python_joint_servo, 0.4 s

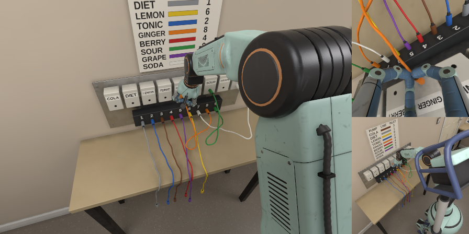R joints 2 22 90 2 35 -31, 614 -18 1045, 43 0 -90, 80 47 37, 0, tips 0 -7 134, 11 5 132, -4 1 135. Torso joints 262. Base. Camera 49 187 1515, 69 -20 -69, -28 -96 0
arm.servo_j([0.036, 0.376, 1.569, 0.031, 0.609, -0.547])
arm.gripper.move(0.000)
arm.move_thumb(0.000, -0.007, 0.134)
arm.move_index(0.011, 0.005, 0.132)
arm.move_middle(-0.004, 0.001, 0.135)
torso.move(0.262)
base.move(0.000, 0.000, 0.000)

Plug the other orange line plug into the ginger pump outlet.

arm.servo_j([0.036, 0.347, 1.608, 0.030, 0.590, -0.541])
arm.gripper.move(0.024)
arm.move_thumb(0.000, -0.023, 0.133)
arm.move_index(0.019, 0.011, 0.132)
arm.move_middle(-0.019, 0.011, 0.132)
